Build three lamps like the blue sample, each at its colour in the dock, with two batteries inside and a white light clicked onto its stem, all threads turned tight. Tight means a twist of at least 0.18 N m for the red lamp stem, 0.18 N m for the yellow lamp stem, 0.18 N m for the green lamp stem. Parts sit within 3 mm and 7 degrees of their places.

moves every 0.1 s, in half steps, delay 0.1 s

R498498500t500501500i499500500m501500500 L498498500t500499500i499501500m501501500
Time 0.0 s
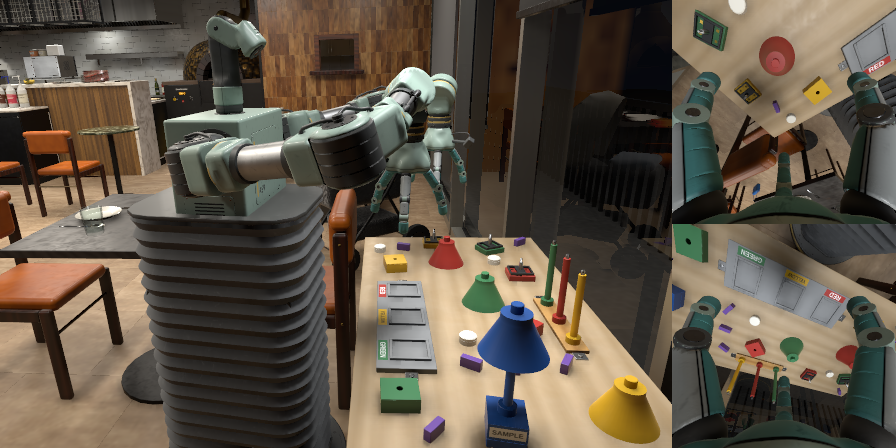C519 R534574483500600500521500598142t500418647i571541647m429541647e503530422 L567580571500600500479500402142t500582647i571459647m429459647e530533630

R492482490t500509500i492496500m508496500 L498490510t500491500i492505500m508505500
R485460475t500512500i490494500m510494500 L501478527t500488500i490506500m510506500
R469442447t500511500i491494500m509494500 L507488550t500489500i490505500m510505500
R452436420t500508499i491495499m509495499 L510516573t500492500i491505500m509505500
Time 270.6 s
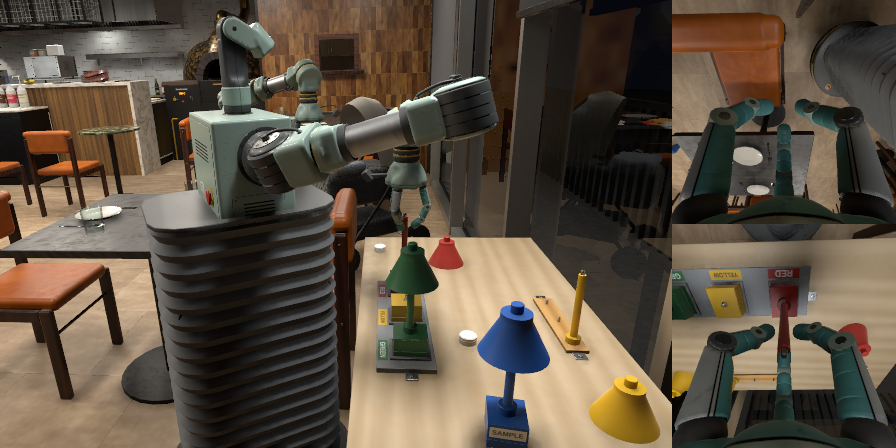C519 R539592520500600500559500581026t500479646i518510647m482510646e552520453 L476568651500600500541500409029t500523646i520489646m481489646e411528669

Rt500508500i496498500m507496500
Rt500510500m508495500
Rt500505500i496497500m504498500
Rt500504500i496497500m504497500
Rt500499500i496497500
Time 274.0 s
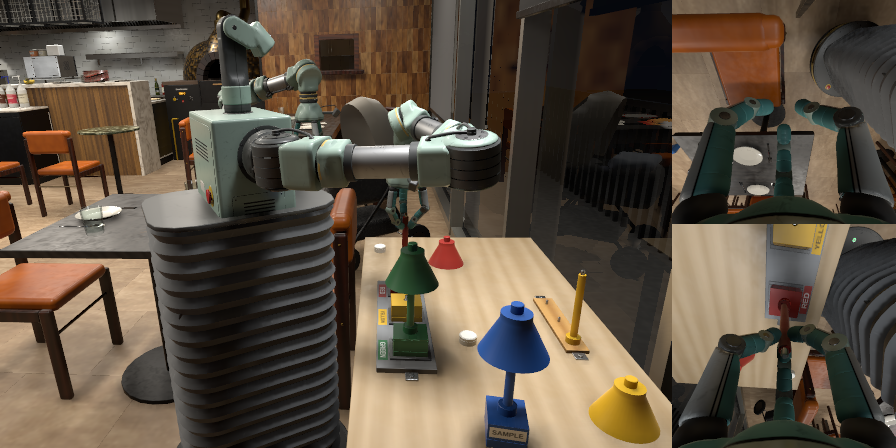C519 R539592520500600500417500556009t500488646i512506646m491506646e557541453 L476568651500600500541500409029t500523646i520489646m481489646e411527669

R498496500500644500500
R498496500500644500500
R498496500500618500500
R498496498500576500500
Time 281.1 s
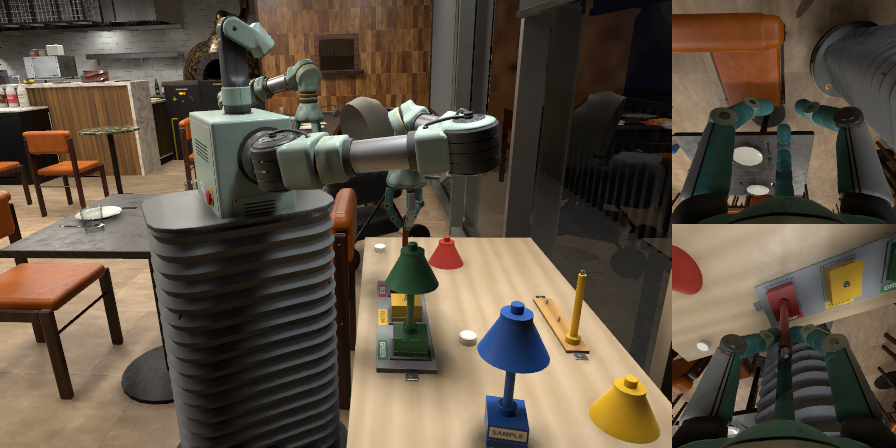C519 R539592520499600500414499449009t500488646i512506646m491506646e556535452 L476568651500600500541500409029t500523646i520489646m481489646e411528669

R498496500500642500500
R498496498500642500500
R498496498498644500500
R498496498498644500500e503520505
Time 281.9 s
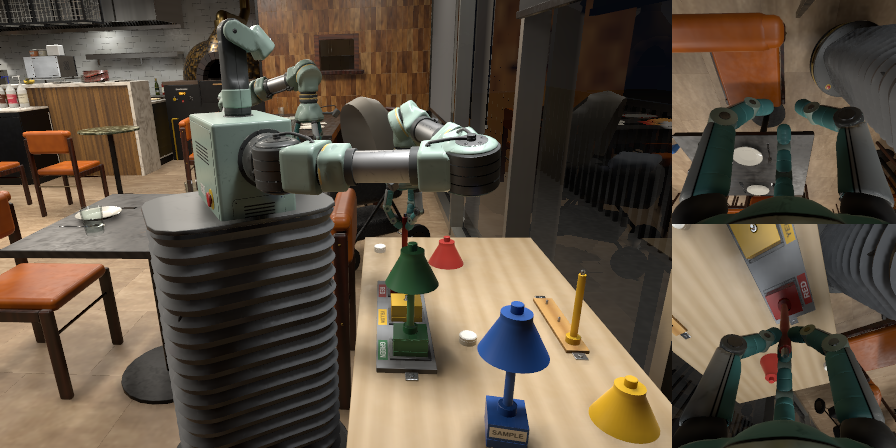C519 R539592520500600500455500589009t500488646i512507646m491506646e557544453 L476568651500600500541500409029t500523646i520489646m481489646e411528669

R498496498500576500500
hold
hold
hold
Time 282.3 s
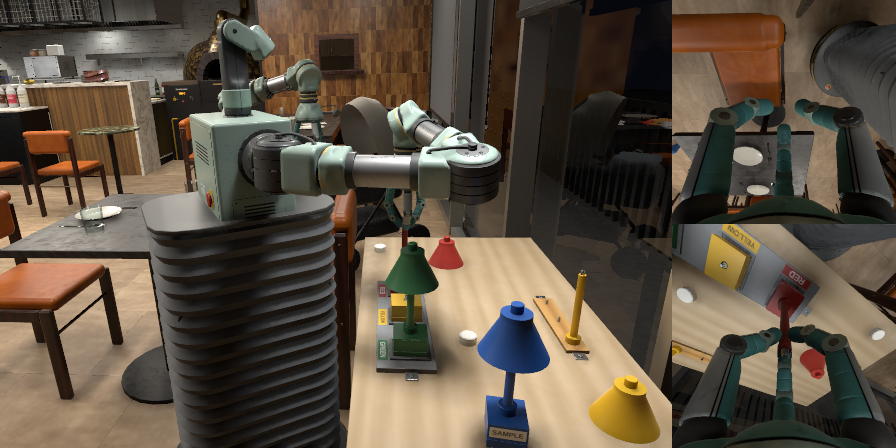C519 R539592520500600500506500600009t500489646i512507646m490506646e557547454 L476568651500600500541500409029t500523646i520489646m481489646e411528669

hold
R498496500500456500500t501509495i487496494m510491493
R498496500500412500500t500503498i496499498m504497498
R498496498500380500500t500499500i501500500m500501500
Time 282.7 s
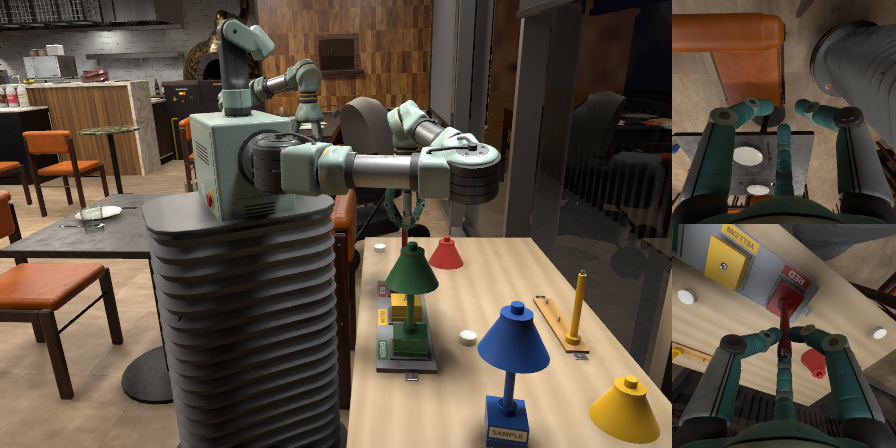C519 R539592520500600500502500600009t500488646i512507646m490506646e557547454 L476568651500600500541500409029t500523646i520489646m481489646e411528669

R498496498500368500500t500498500i503500500m499502500
R498496498500366500500t500497500i503500500m498503500
R498496498500364500500t500496500i504501500m497503500
R498498498500364500500t500494500i506503500m494503500
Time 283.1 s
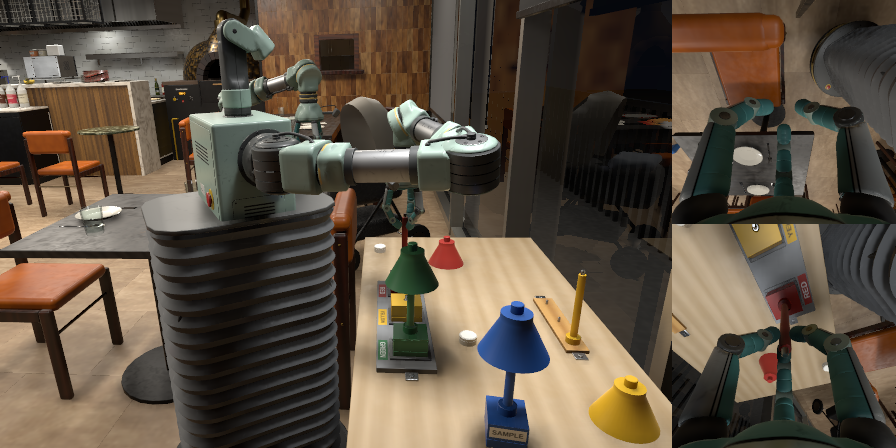C519 R539592520500600500436500577014t500486646i514508646m488508647e557543454 L476568651500600500541500409029t500523646i520489646m481489646e411528669

R498498498500364500500t500495500i503502500
R498498498502364500500
R498498498502364500500t500498500
R498498498500364500500
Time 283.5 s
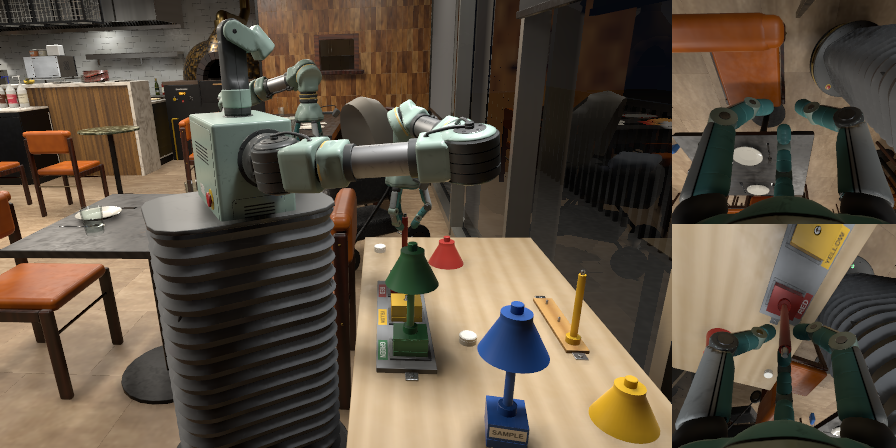C519 R539592520500600500401500510025t500480646i518510646m483510647e556538453 L476568651500600500541500409029t500523646i520489646m481489646e411528669

R498498498500364500500
R498498498500364500500
R498498498500364500500
R498498498500364500500
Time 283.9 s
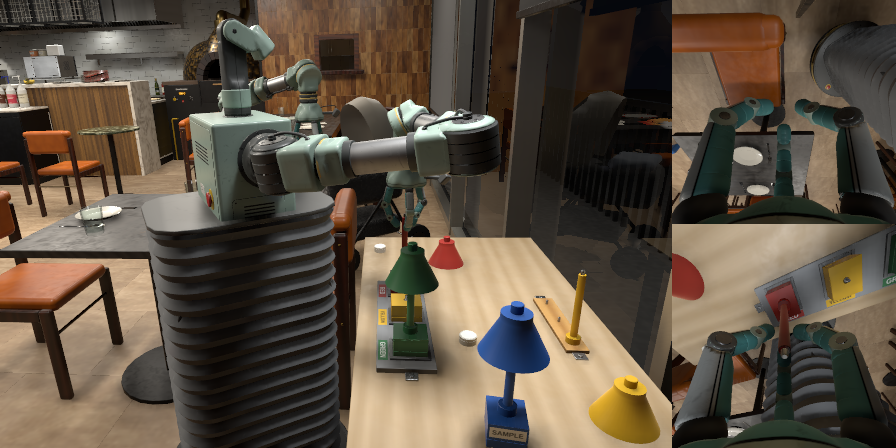C519 R539592520500600500422500437026t500479646i518510646m482511647e555534452 L476568651500600500541500409029t500523646i520489646m481489646e411528669

R498498498500364500500
R498498498502364500500
R498498498502364500500e494476501
R498496498502364500500
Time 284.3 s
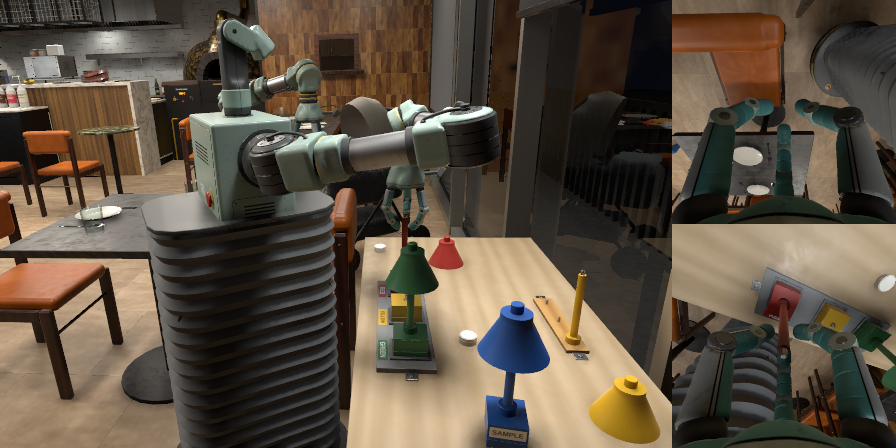C519 R539592520500600500488500401026t500479646i518510646m482511647e555531452 L476568651500600500541500409029t500523646i520489646m481489646e411528669

R498496498500364500500
R498498498500364500500
R498498498500364500500
R500498498500364500500
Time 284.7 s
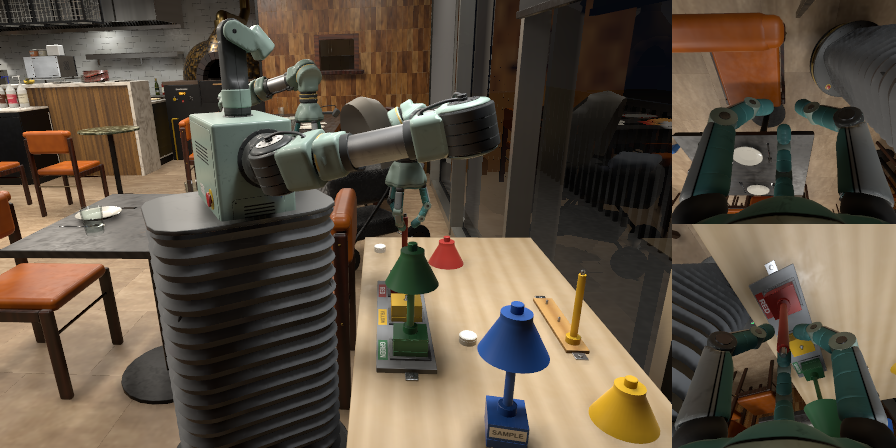C519 R539592520500600500561500421026t500479646i518510646m482511647e554527452 L476568651500600500541500409029t500523646i520489646m481489646e411528669

R500498498500364500500
R498498498500364500500
R498498498500372500500
R498498498500408500500
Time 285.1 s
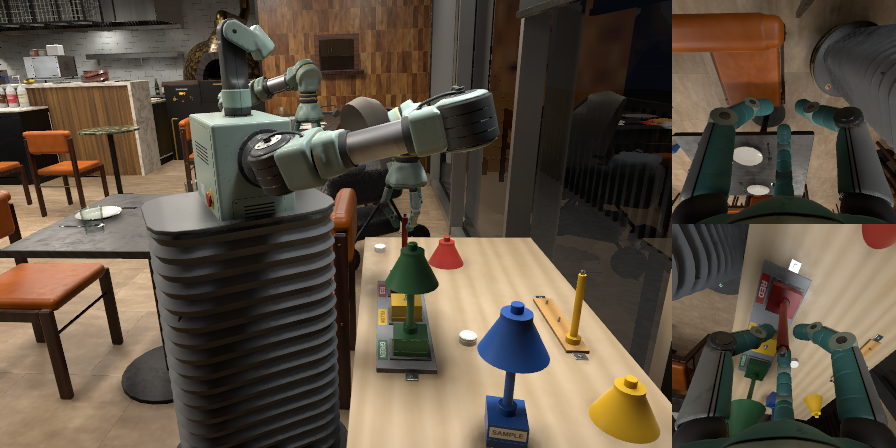C519 R539592520500600500599500487026t500479646i518510646m482511647e553524452 L476568651500600500541500409029t500523646i520489646m481489646e411528669

R498498498500448500500
hold
hold
hold
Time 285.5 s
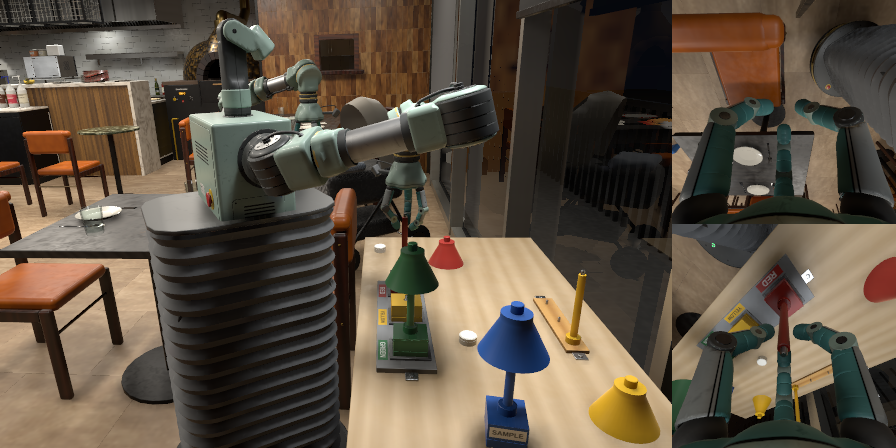C519 R539592520500600500596500527026t500479646i518510646m482511647e553523452 L476568651500600500541500409029t500523646i520489646m481489646e411528669

hold
Rt500508500i494496500m504497500
Rt500510500i492495500
Rt500505500i496498500m504497500
Rt500504500i496498500m505497500
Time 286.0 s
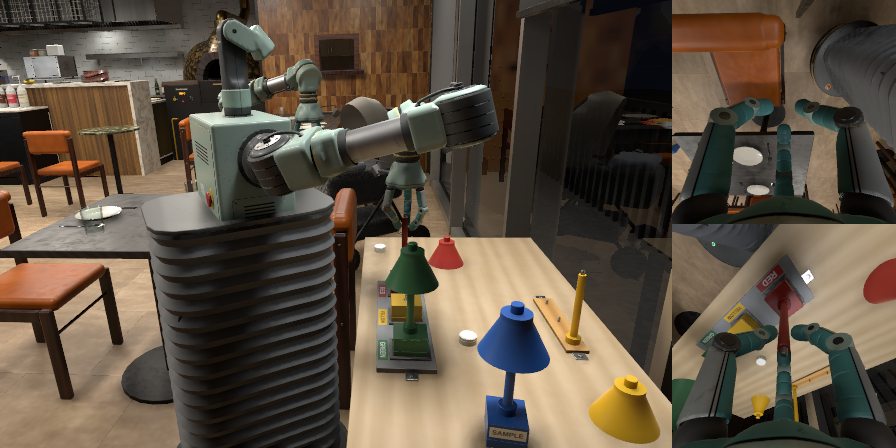C519 R539592520500600500596500528017t500485647i514508647m484509647e553523452 L476568651500600500541500409029t500523646i520489646m481489646e411528669

Rt500499500i500500499m505497500
Rt500504498i495497498m504498498
Rt500507497i492495496m506497496
Rt500509496i491494495m507496495
R498498498502524500500t500509496i490494495m508496495
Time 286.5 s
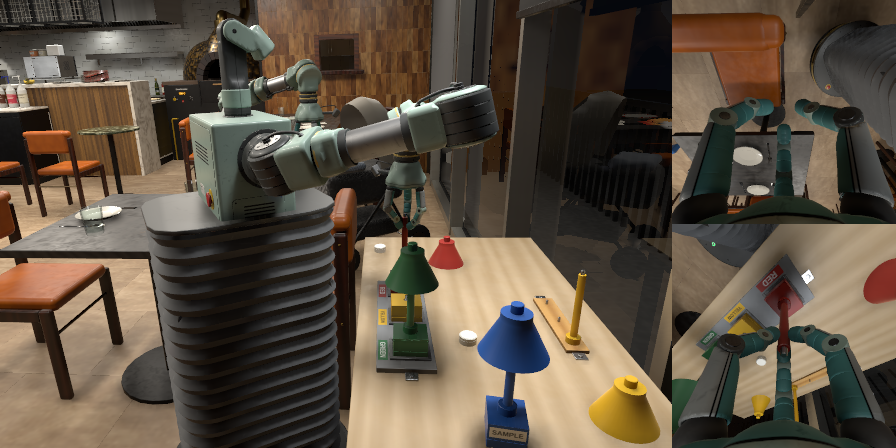C519 R539592520500600500596500528011t500487647i512507646m489506646e553523452 L476568651500600500541500409029t500523646i520489646m481489646e411528669

R498496498500564500500i489493494m508495495e500500498
R500496498500602500500
R500496500500626500500
R498496500500634500500t500509496i489494494
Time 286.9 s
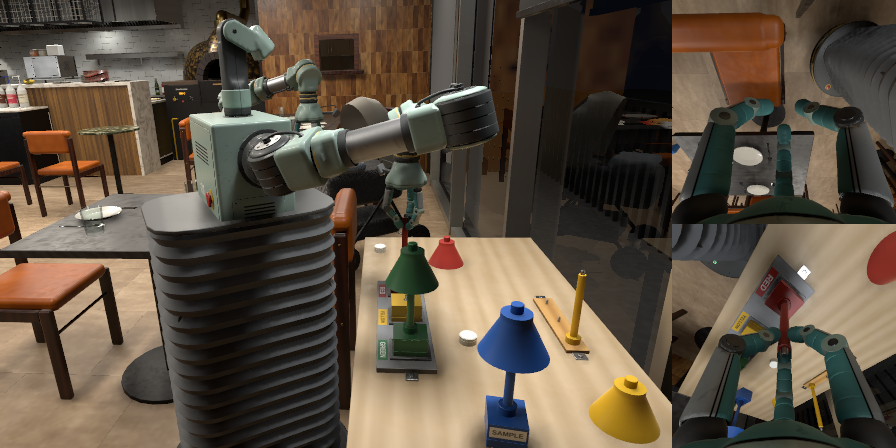C519 R539592520500600500600500500009t500487646i512506646m490506646e553523452 L476568651500600500541500409029t500523646i520489646m481489646e411528669

R498496498500636500500
R498498498500636500500t500510495i487493493m509493494
R498498498500636500500t500511494i486492491m510492493
R498498498500636500500t500510495i487493493m508493495
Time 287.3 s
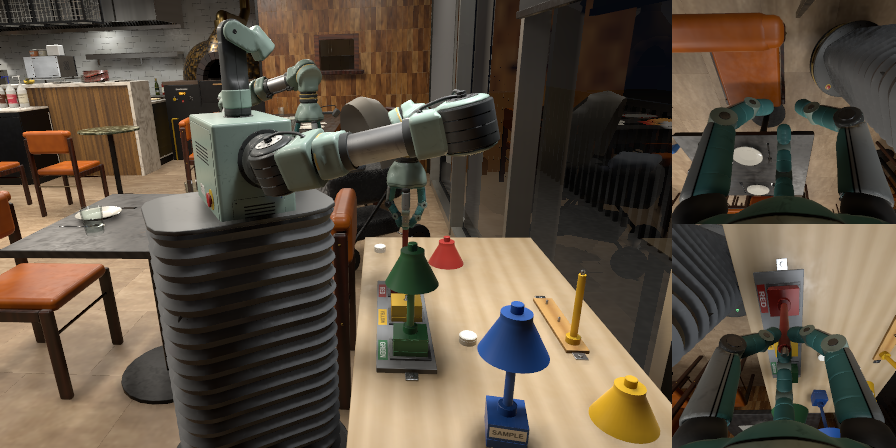C519 R539592520499600500572500431009t500488646i511507646m490506646e554527452 L476568651500600500541500409029t500523646i520489646m481489646e411528669

R498496498498636498500t500511494i486492491m510493493
R498496498498636500500t500512493i485491490m511492492
R498496498498636500500
R498496498500636500500t500512494
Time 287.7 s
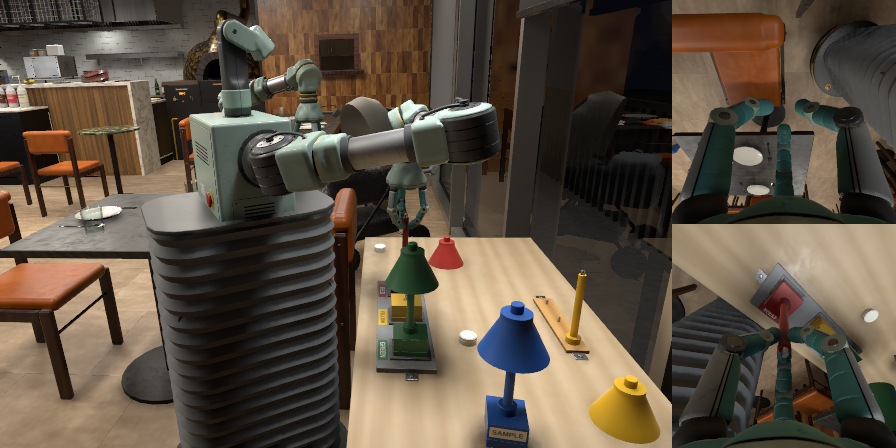C519 R539592520500600500503500400009t500488646i511507646m490506645e555530452 L476568651500600500541500409029t500523646i520489646m481489646e411528669

R498496498500636498500t500511495i486492492m509493494e504516503
R498496498500636498500t500512494i485491491m511492493
R498496500500636500500
R498496500500636500500
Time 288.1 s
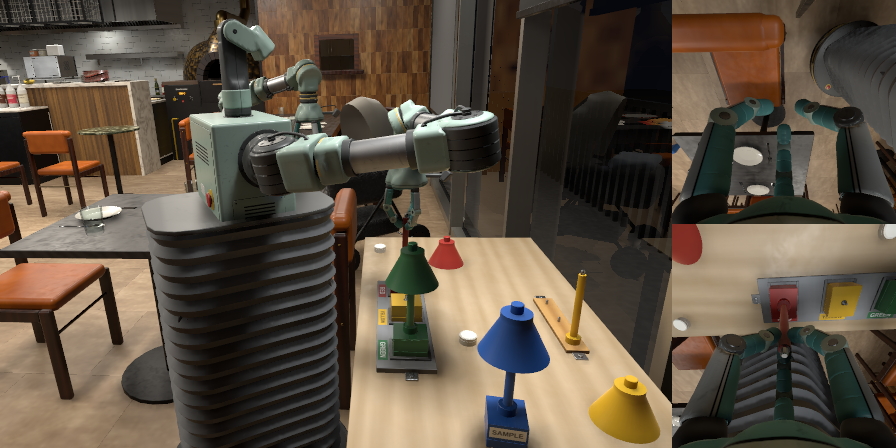C519 R539592520500600500432500426009t500488646i511507646m490506645e555533452 L476568651500600500541500409029t500523646i520489646m481489646e411528669

R498496498500636500500t500508496i489494494m506494496
R498496498500636500500
R498496498500636500500
R498496498500614500500
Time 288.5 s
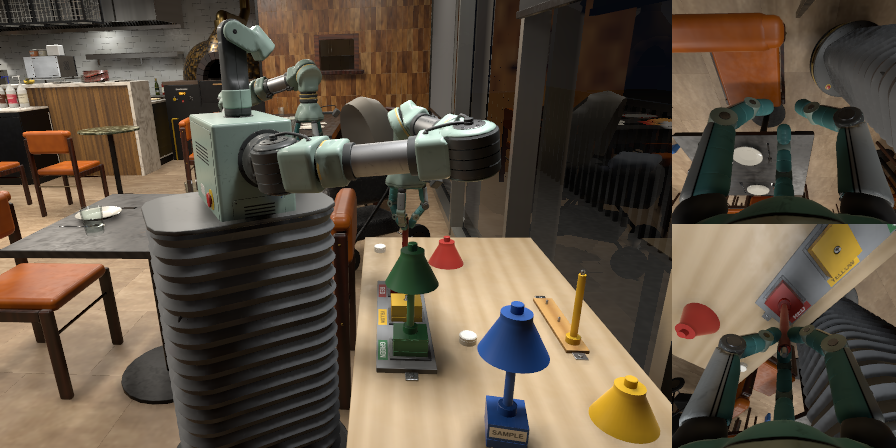C519 R539592520500600500400500495009t500488646i511507646m490506645e556538452 L476568651500600500541500409029t500523646i520489646m481489646e411528669

R498496498500572500500
R498496500500534500500
Ri487497494m506492496
Rt500510495i485497492m507491495
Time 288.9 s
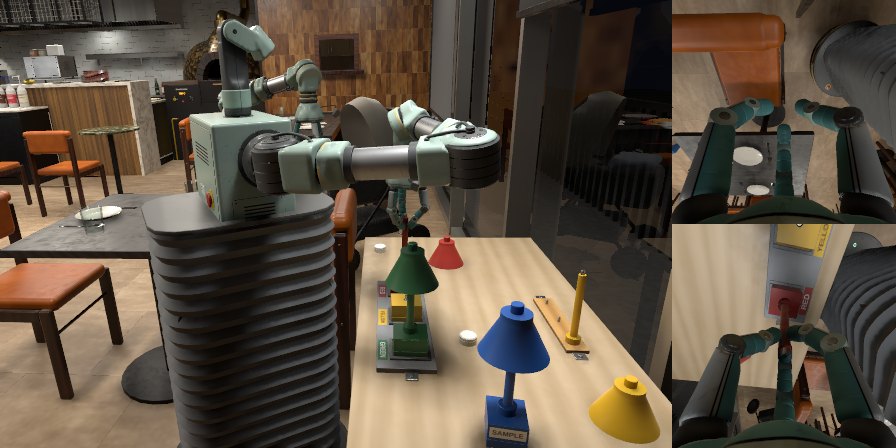C519 R539592520500600500410500544009t500488646i512504646m490507646e556540453 L476568651500600500541500409029t500523646i520489646m481489646e411528669

Rt500511494i483496491m508490494
Rt500509495i487496493m507492495
Rt500503499i496499498m503497499
Rt500499500i501500500m499500500
Rt500497500i502501500m498501500
Rt500496500i503502500m497501500
Rt500496500i503502500m496502500
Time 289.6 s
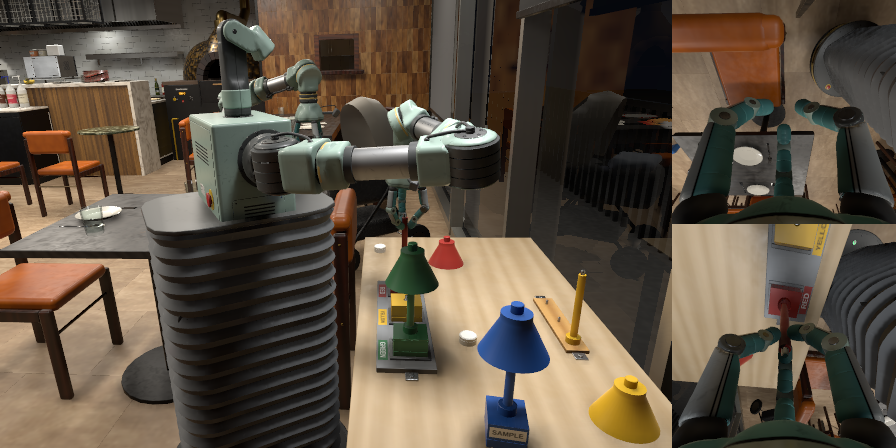C519 R539592520500600500411500545013t500487646i514505646m488509646e556540453 L476568651500600500541500409029t500523646i520489646m481489646e411528669

R498498498t500494500i504504500m495502500
hold
Ri502503500m497501500
hold
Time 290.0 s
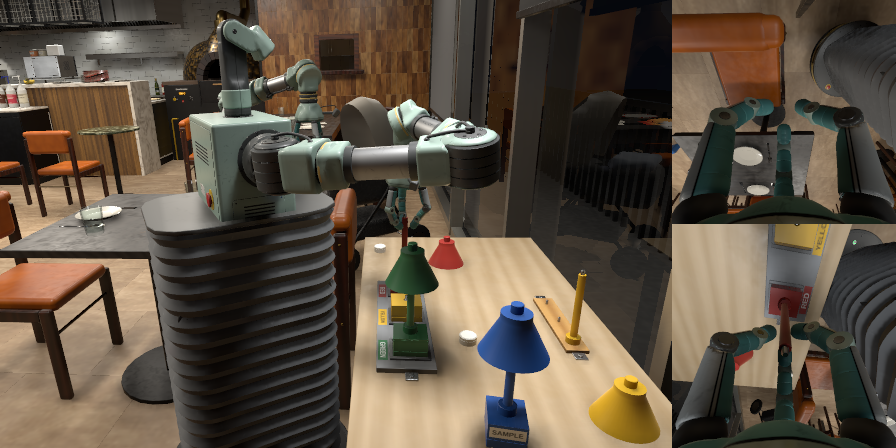C519 R539591521500600500411500545023t500481646i518508646m484510646e556540453 L476568651500600500541500409029t500523646i520489646m481489646e411528669

R498502498m499500501
R498520498
R498540498
R498558498
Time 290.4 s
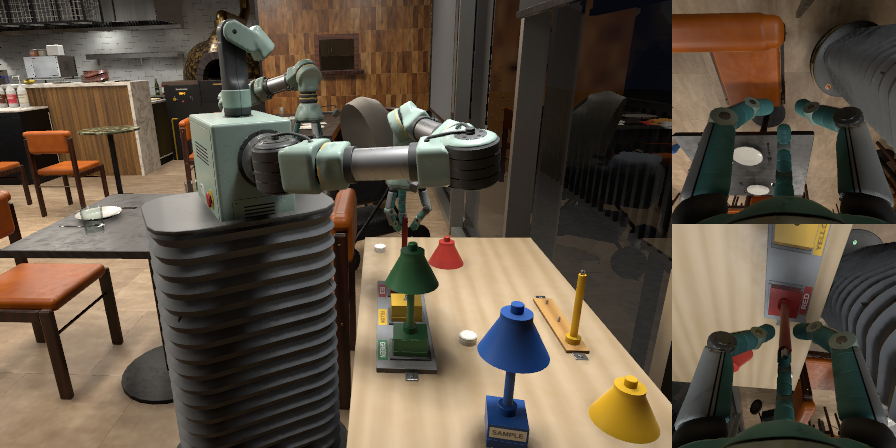C519 R539593520500600500411500545026t500480646i518510646m482511647e556541453 L476568651500600500541500409029t500523646i520489646m481489646e411528669

R498566498
R498562498
R498554498
R498540498
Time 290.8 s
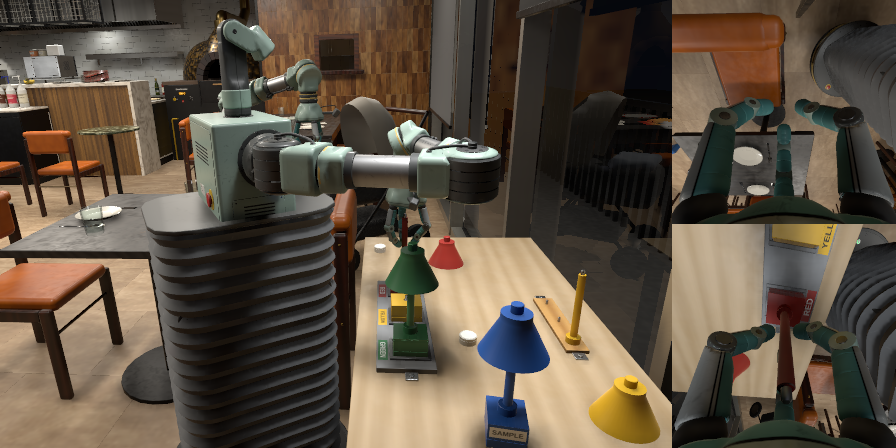C519 R539604520499600500411500545026t500480646i518510646m482511647e557547453 L476568651500600500541500409029t500523646i520489646m481489646e411528669

R498528498
R498518498
R498510498
R498506498
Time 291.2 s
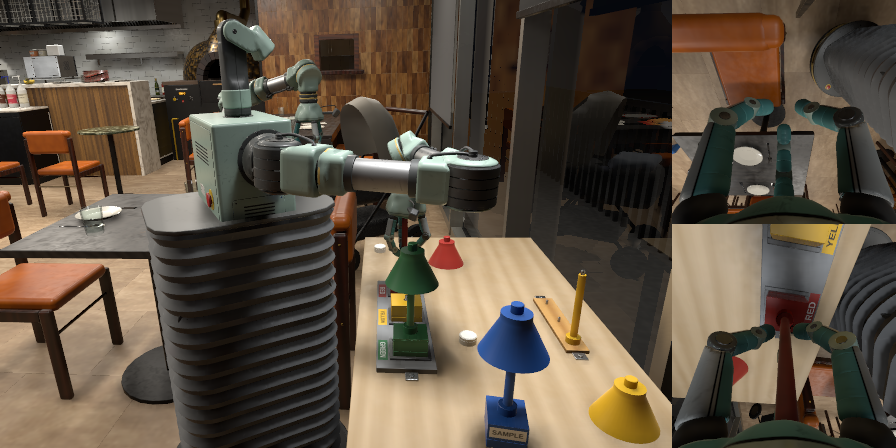C519 R539609520500600500411500545026t500480646i518510646m482511647e556551453 L476568651500600500541500409029t500523646i520489646m481489646e411528669

hold
hold
Rt500503501i497499501m504497500
Rt500510501i491495501m505497500
Ri491495500
